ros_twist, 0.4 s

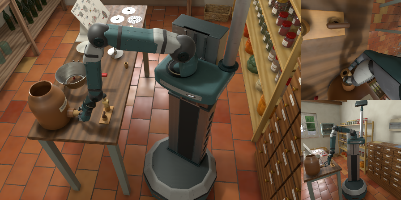R 356 -475 66, -5 -86 -50, 64 35 -68, 12, tips 15 28 125, 15 66 126, 6 43 74. Base. Camera 829 413 1186, -52 -41 -75, -57 82 -5

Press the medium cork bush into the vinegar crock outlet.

twist: {linear: {x: 0.011, y: -0.024, z: -0.002}, angular: {x: 0.00, y: 0.00, z: 0.00}}
gripper: {position: 0.000}
thumb: {thumb_x: 0.012, thumb_y: 0.093, thumb_z: -0.040}
index: {index_x: 0.018, index_y: -0.089, index_z: -0.043}
middle: {middle_x: 0.000, middle_y: 0.001, middle_z: -0.012}
cmd_vel: {linear: {x: 0.000, y: 0.000}, angular: {z: 0.002}}
